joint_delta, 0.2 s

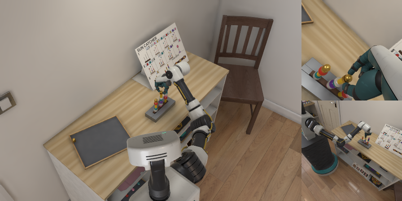R joints 44 59 81 67 -88 -19, 522 -558 963, 0 0 -100, 97 23 0, 9, tips 16 29 124, 16 63 126, 7 44 70, -9 40 63, -21 40 56. Torso joints 257. Base. Camera -227 303 2063, 48 -50 -72, -72 -70 0

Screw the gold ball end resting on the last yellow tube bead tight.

R500500500500500500499t489502500i509499500m500500499r500500500l500500500 B500500500
